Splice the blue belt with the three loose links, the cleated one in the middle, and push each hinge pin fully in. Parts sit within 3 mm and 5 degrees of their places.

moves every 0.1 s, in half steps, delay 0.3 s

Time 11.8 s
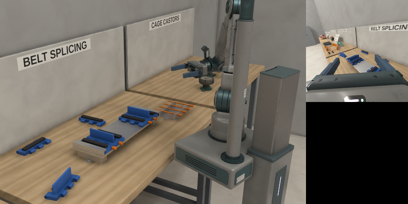C521 R531620661410508458458500591110e592543636

hold
R500494500
R500480500e499482499
R500464500e500464500
R500454500e501452501
R500456500e501454501
R500464500e502460504
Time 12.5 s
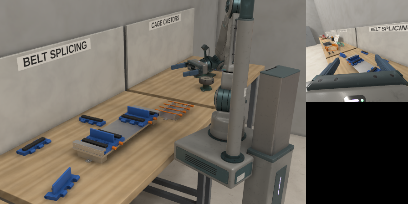C521 R531616661410508458458500591110e591539635

R500482500e502478507
hold
R500500500
hold
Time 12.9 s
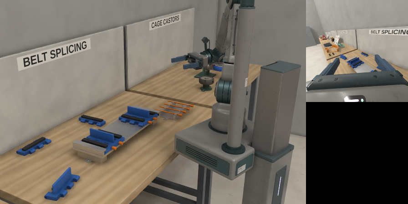C521 R531609661410508458458500591110e592531636

hold
hold
B499500502
B495500511
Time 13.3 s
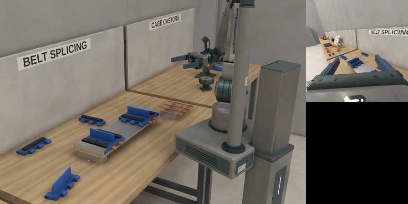C521 R531609661410508458458500591110e592532636

B490500524
B484499540
R500498497 B478499553
B473498563
R500500497 B470498570
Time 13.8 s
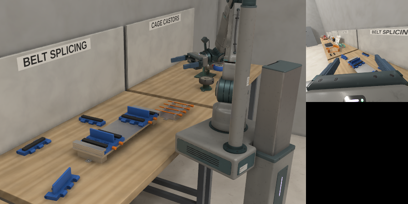C521 R530609657411508455454500589110e592532633

B468498576
B466497579
B465497582
B466497580
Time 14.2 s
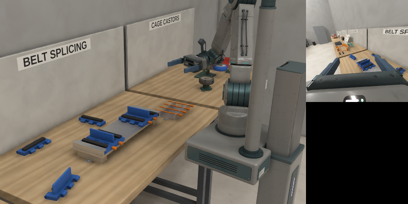C521 R528609636421508439439500579110e594532624

B468498574
B471498567
B474498559
B479499549
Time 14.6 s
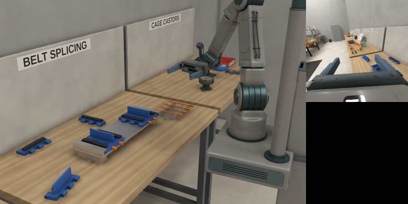C521 R532609611437508423423500563110e598532614

B484499536
B491499522
R500500503 B497500511
R500500503 B504500508
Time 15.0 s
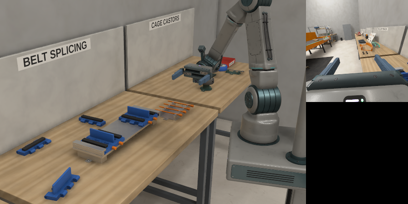C521 R538609594450508414414500550110e602532609

B512500516
R497500500 B521500529
B529501542
B536501554
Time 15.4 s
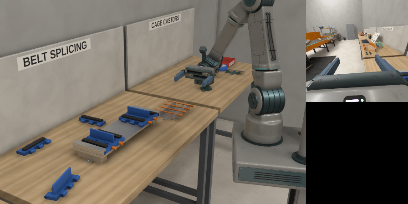C521 R538609592453508412412500548110e600532608

R499500499 B543502563
B549503570
B554504578
R500500497 B558505582
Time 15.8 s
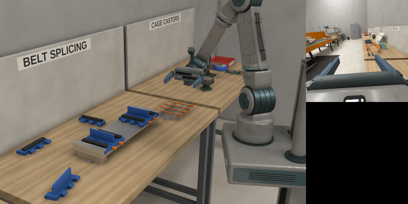C521 R525609583463508407407500537110e583532606

B561505585
B563505586
R499500499 B563506587
B563506587
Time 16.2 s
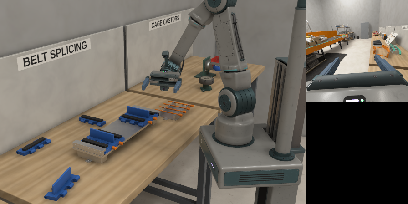C521 R504609562483508402401500517110e555532596

B561506583
B557505576
B553504570
B548504563
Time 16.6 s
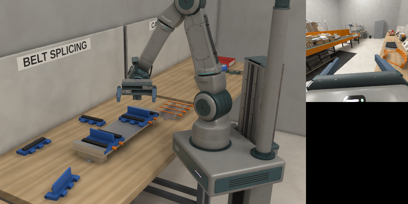C521 R486609534508508401400500492110e528532580

B542503555
B535503547
B528502535
R500500503 B520502524
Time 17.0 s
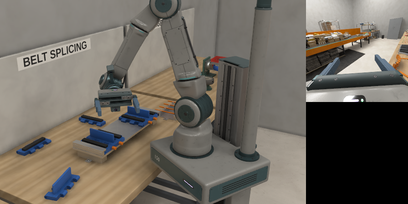C521 R477609508528508404404500472110e509532562

B511501512
hold
R502498504
hold
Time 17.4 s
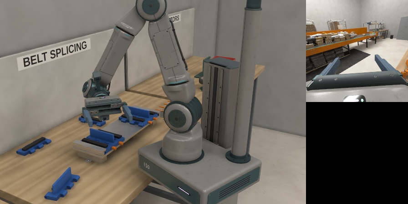C521 R473609494537508407407500463110e502532554

hold
hold
R486500517503504500500 B500500500
R470498538506508500500
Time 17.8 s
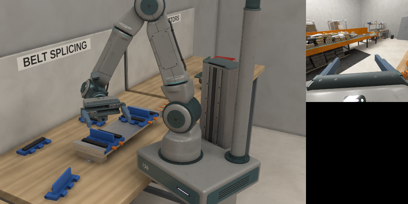C521 R473609495536508407407500463110e502532554

R449498559511512500500
R437498575514514500500
R429498584517516500500
R427498588517516500500
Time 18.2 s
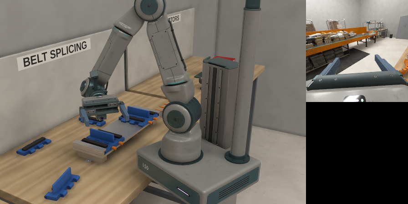C521 R469609500533510406406501467110e503532555

R426500590517516500500
R426502590517518500500
R423502590517518500500
R426502590517518500500
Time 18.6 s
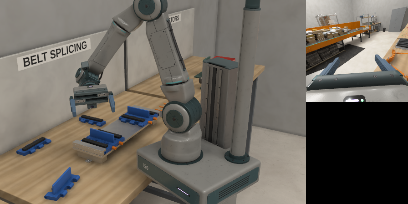C521 R455608517523521405403505478110e501533560

R426504590517518500500
R426506590517518500460e476518537
R425506591517518500460
R425508591517518500460
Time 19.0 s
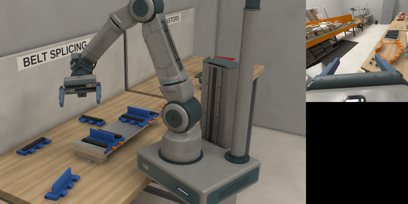C521 R440609535511532406401507490110e497535565

R425510591517518500485
R426514590517516500500
R427522588517516500500
R430530585516516501500
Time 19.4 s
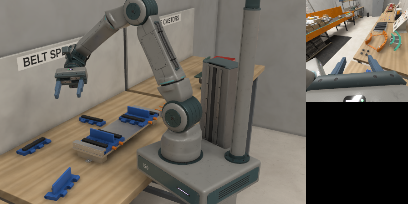C521 R425610554500543410400508504062e491540572

R436540580516516501500
R440550575514516500500
R443558570514514500500
R447566565511512500500
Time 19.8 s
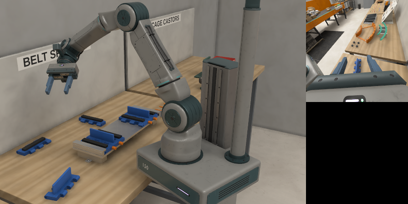C521 R410615572491553416401507515062e482547579

R454570558511512500500
R459574552510512501500
R460576548510510501500
R462580546508508500500
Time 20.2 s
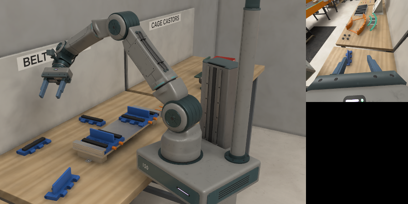C521 R399627586484560422403506525062e474557586

R463582545508508500500
R464580543508508500500
R466578545510510501500
R466580545510510501500
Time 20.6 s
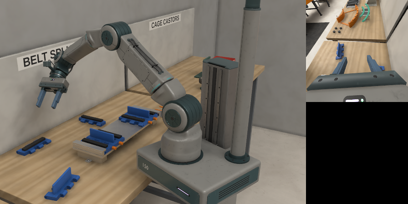C521 R391643596479565427405505531062e467568591

R466580545508508500500
R466578545508508500500
R464576543508508500500
R467572541507508501500
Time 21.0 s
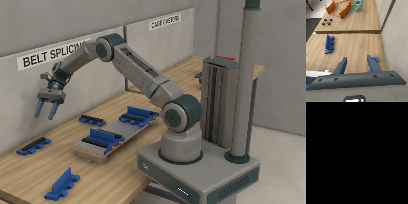C521 R384659605475569433407503537062e461581596

R474558533507506501500
R482542525506506500500
R490520513
hold
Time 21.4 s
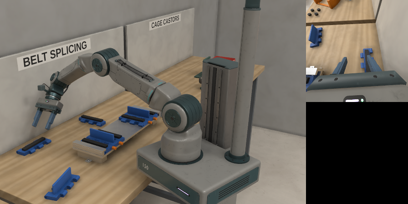C521 R378674613472573437409501542062e456597600

hold
hold
hold
R491514495
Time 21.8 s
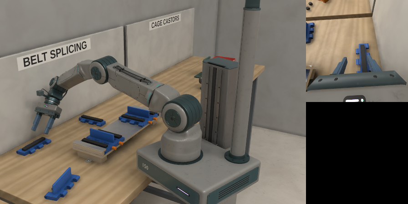C521 R376678616471574439410500544062e456600600

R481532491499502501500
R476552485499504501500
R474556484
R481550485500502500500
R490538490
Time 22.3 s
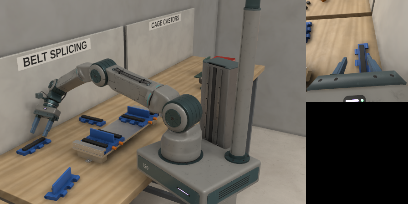C521 R373684614469573439411500545062e454605600

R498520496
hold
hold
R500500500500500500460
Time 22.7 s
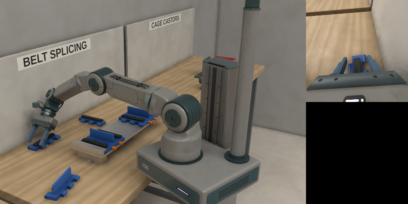C521 R370692612469573439411500546062e453612599

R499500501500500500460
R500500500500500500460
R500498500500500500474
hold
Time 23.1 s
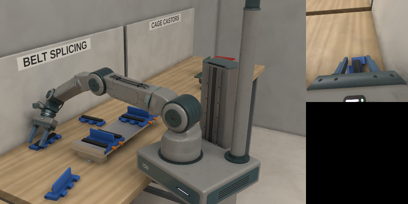C521 R370692612469573439411500546026e453612599

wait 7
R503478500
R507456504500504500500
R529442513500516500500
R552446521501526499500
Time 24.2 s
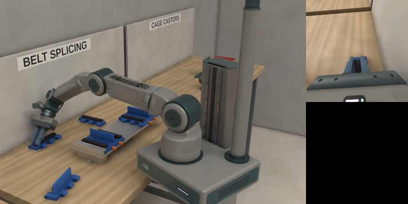C521 R370691612469573439411500546019e453611599

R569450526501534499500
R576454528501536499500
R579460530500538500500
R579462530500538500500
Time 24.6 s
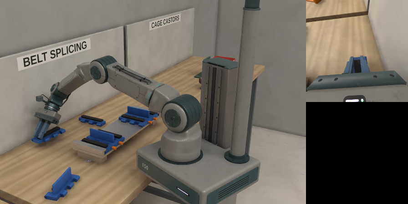C521 R377681615462573444418500557019e459590600

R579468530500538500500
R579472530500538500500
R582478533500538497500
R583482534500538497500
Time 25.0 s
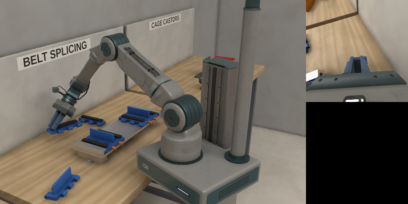C521 R392673621447573456436500577019e472570599

R582486533500538500500e561452500
R583490534500538500500
R586494534500538500500
R586496534501538499500
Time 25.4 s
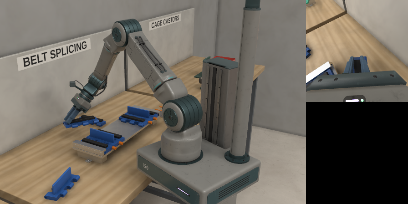C521 R409669628438573472459500591019e483559599

R586498534501538499500
R587498536499538499500
R587500536499538499500
R587500536500538500500
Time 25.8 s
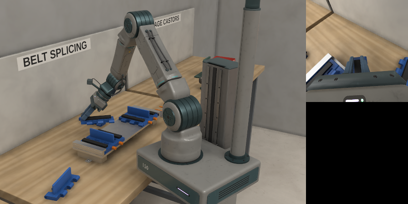C521 R426668635433573490485500599019e494552598

R586502534500538500500
R587502536500538500500
R589502534501538499500
R589502534501538499500
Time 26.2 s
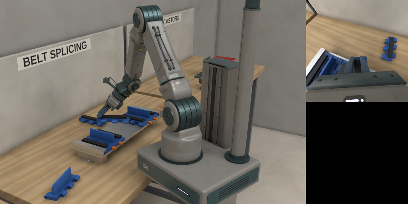C521 R444668643432573508512500599019e501548597

R583504532500536500500e527494503
R572510529500532500500
R549520518499522499500
R524526509
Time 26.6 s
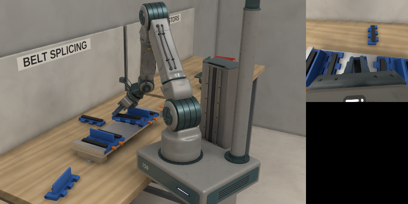C521 R462668650437573526537500593019e507546597

R509520503
R503506503500502500500
hold
hold
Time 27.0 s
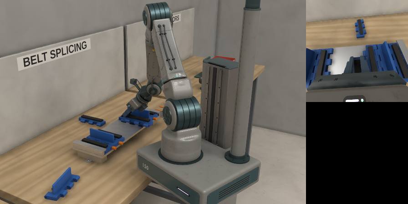C521 R470672653441573533549500587019e507548600

R499500499
hold
hold
hold
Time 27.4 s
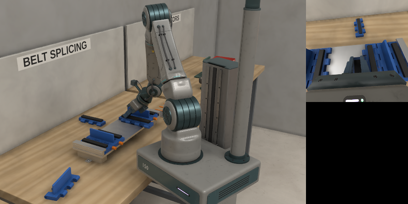C521 R470673653441573533550500587019e507548600

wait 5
R499500501
R494500503
R492500506
R489500506
R489500506
R489500506
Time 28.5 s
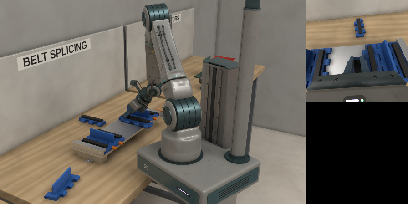C521 R470673654441573533549500587019e506548600

R490498507
R490498507
R490500507
R489500506501498501500
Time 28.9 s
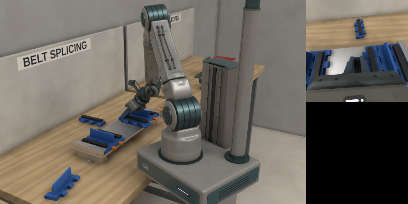C521 R467673655441573533550500587019e505549601

R490500507
R492500506500500500500
R492500506
R490500505
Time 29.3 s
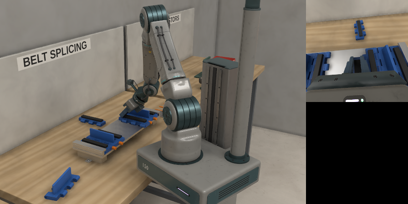C521 R465673657440573533549500587019e505550601

R489500506
R490500507
R490500507
R490500507
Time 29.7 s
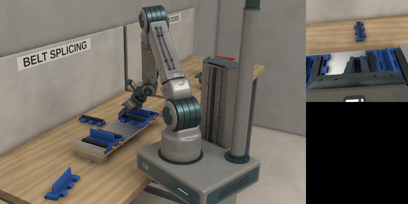C521 R463673658440573533549500587019e504550602

R489498506
R489498506
R490500505499500501500
R492500506
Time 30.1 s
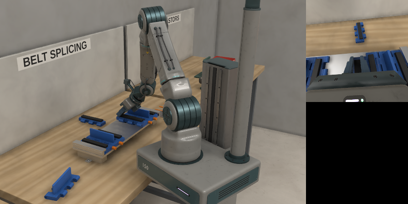C521 R461673659440573533549500587019e503551602

R490500507
R490500507
R489500506
R492502506
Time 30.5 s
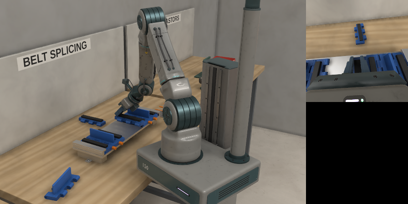C521 R459673661440573533549501587019e502552603

R494504503
R500508500
R501508499
R501510499
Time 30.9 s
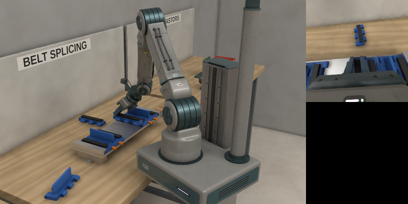C521 R457674662440573533549501587019e501553603

R500510500
R500510500
R500510500
R500510500
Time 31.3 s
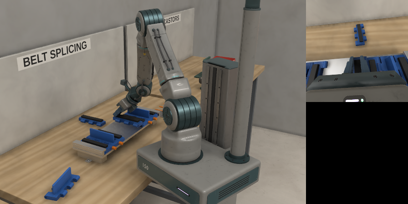C521 R457676662440573533549501587019e500554605

R500508500
R500508500
R501508499e503508508
R501508499
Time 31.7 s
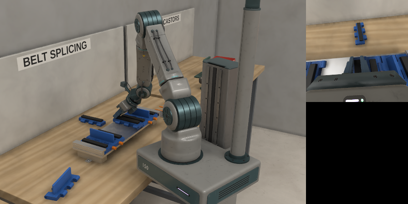C521 R457678662440573533549501587019e499556606

hold
R500502500500500500500
hold
hold
